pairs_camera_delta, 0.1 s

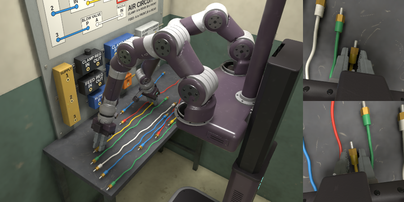R 10 2 1452, 22 53 82, 81 36 -45, 22. L -230 199 1171, -26 93 24, -83 -35 44, 22. Base. Camera 1693, 3 -81 -59

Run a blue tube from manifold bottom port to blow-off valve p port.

R: position x=+0 y=+0 z=+0 rotation rx=+0.1 ry=+0.0 rz=-0.1 grip=-22 | L: position x=+0 y=+1 z=+1 rotation rx=-0.4 ry=+0.0 rz=+0.0 grip=-22 | base forward=+0 left=+0 turn_left=+0.0
